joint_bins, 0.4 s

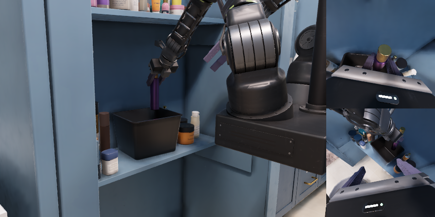R joints 9 -18 9 144 23 23 101, 430 -135 396, 52 39 -76, 77 -61 21, 110. L joints -53 57 -38 94 142 2 54, 692 -75 299, 72 -21 -66, -28 -96 0, 39. Torso joints 535. Camera -319 839 476, 70 -68 -21, -69 -72 1

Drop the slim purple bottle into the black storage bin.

128 128 128 128 128 128 128 255 135 174 117 105 143 151 139 69 128
